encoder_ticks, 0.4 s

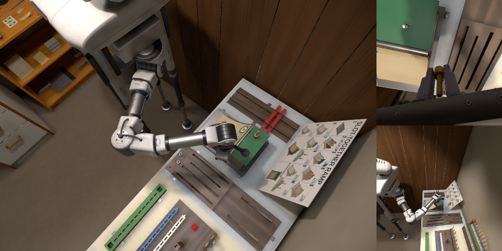R joints 58 92 -83 112 -85 96 -158, 696 -21 135, -1 -1 -100, 53 -85 0, 18. Torso joints 645. Base. Camera 871 -258 1106, -35 20 -91, 67 74 -9
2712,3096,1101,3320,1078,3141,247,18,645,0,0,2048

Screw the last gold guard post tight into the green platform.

2561,3120,1104,3195,1086,3146,172,12,644,0,0,2048
